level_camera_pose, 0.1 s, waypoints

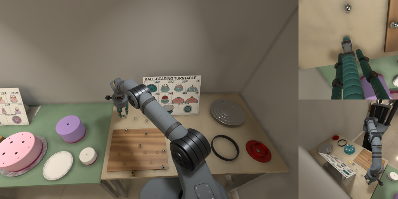R -195 822 630, -6 99 10, 53 12 -84, 40. Base. Camera 880, 0 73 68, 100 0 0
R451705408494599510553512416040 B500500500

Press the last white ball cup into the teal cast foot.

R451713408493599510553512416040
